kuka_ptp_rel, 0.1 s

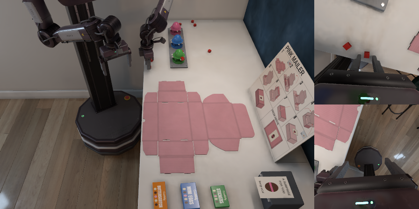R joints 3 -2 -36 110 -1 -113 37, 375 1 985, 0 0 -100, 0 -100 0, 110. L joints 9 57 -56 113 -59 -47 11, 252 221 822, 0 0 -100, 95 -31 0, 34. Torso joints 869. Base. Camera 1199 -263 1698, -57 33 -75, 50 86 -1

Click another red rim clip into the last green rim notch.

L: PTP_REL {A1 0.03, A2 -0.03, A3 0.02, A4 -0.03, A5 -0.11, A6 0.07, A7 0.03}
L: GRIP(0.0)
